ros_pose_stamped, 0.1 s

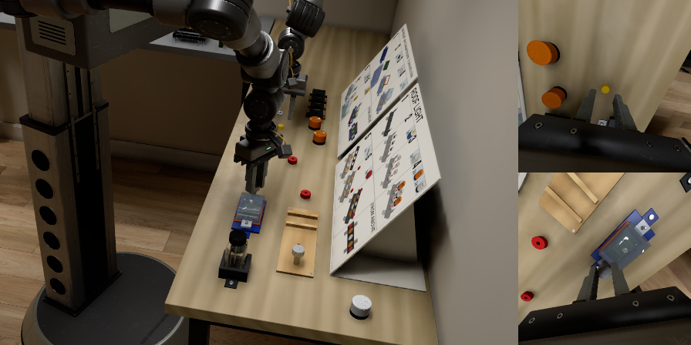R 464 -31 54, 0 0 -100, -25 -97 0, 24. L 364 343 47, 1 0 -100, -95 -31 -1, 32. Base. Camera 886 -1008 773, -33 77 -54, 89 44 9
right_pose: {position: {x: 0.4642, y: -0.0306, z: 0.0544}, orientation: {x: 0.992, y: -0.125, z: 0.002, w: 0.001}}
right_gripper: {position: 0.0236}
left_pose: {position: {x: 0.3640, y: 0.3431, z: 0.0475}, orientation: {x: -0.810, y: 0.587, z: -0.002, w: 0.004}}
left_gripper: {position: 0.0318}
base: {forward: 0.0000, left: 0.0000, turn_left: 0.000}

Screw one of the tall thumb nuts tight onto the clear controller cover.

right_pose: {position: {x: 0.4644, y: -0.0305, z: 0.0532}, orientation: {x: 0.992, y: -0.125, z: 0.001, w: 0.001}}
right_gripper: {position: 0.0098}
left_pose: {position: {x: 0.3641, y: 0.3431, z: 0.0473}, orientation: {x: -0.810, y: 0.586, z: -0.001, w: 0.004}}
base: {forward: -0.0001, left: 0.0000, turn_left: 0.000}
